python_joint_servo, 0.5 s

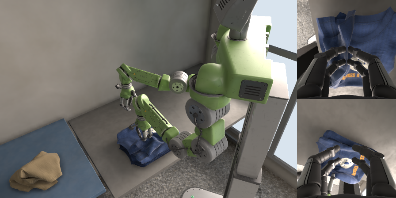R joints -8 12 64 27 132 131 -118, 591 -129 230, 0 0 -100, -21 -98 0, 28, tips 18 -22 146, 18 22 147, -18 22 147, -18 -22 147. L joints -29 -10 48 71 52 -139 -131, 437 5 145, 0 1 -100, 85 -53 0, 1, tips 18 9 145, 18 -8 144, -18 -8 144, -18 8 144. Torso joints 826. Base. Camera 15 808 1106, 34 -72 -60, -92 -38 -6
right.servo_j([-0.134, 0.214, 1.123, 0.480, 2.312, 2.283, -2.054])
right.gripper.move(0.028)
right.move_thumb(0.018, -0.022, 0.146)
right.move_index(0.018, 0.022, 0.147)
right.move_middle(-0.018, 0.022, 0.147)
right.move_ring(-0.018, -0.022, 0.147)
left.servo_j([-0.502, -0.172, 0.829, 1.234, 0.916, -2.420, -2.279])
left.gripper.move(0.001)
left.move_thumb(0.018, 0.009, 0.145)
left.move_index(0.018, -0.008, 0.144)
left.move_middle(-0.018, -0.008, 0.144)
left.move_ring(-0.018, 0.008, 0.144)
torso.move(0.826)
base.move(0.000, 0.000, 0.000)

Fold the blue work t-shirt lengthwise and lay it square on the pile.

left.servo_j([-0.503, -0.138, 0.801, 1.214, 0.896, -2.392, -2.298])
left.gripper.move(0.000)
left.move_thumb(0.018, -0.007, 0.136)
left.move_index(0.018, 0.015, 0.132)
left.move_middle(-0.018, 0.015, 0.132)
left.move_ring(-0.018, -0.015, 0.132)
